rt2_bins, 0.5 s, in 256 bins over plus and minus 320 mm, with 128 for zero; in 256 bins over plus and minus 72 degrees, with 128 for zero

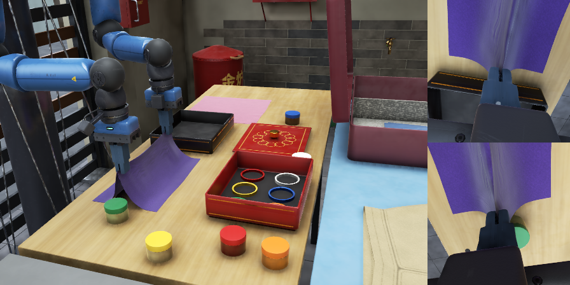R 337 -209 96, 3 0 -100, 100 -1 3, 2. L 340 42 97, 3 0 -100, -100 1 -3, 2. Base. Camera 838 -968 526, -31 87 -39, 95 32 -4

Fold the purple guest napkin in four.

0 109 128 159 128 121 128 253 110 128 158 128 122 128 255 128 128 128
